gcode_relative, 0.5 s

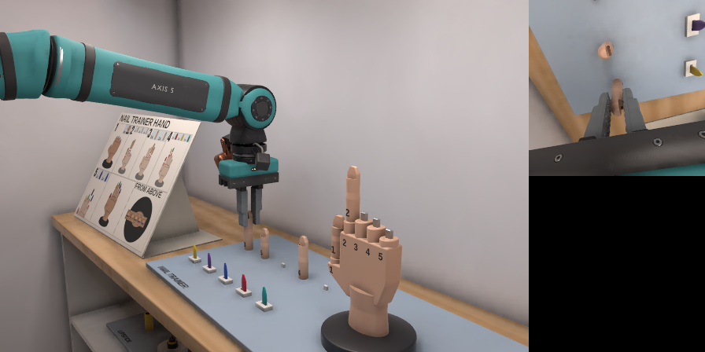R 479 320 77, -2 3 -100, -84 -54 0, 17. Camera 525 -694 363, -1 98 -19, 100 1 -2

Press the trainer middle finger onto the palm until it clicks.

G91 G1 X1.3 Y-1.3 Z18.3 A0.0 B0.0 C0.0 S0.0
